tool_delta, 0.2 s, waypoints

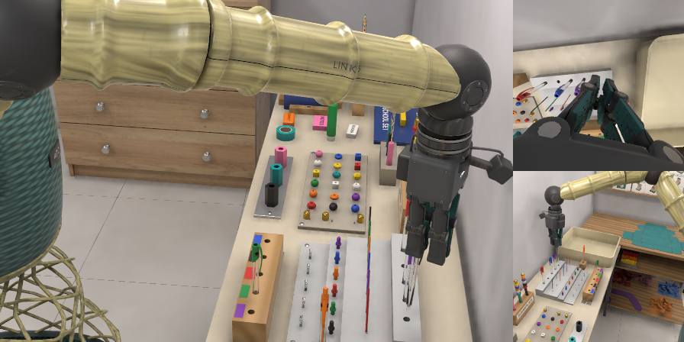R 224 563 738, 1 100 0, -52 1 -86, 9. Camera 744, 0 52 85, 100 0 0

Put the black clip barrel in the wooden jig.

R492499452500499498491
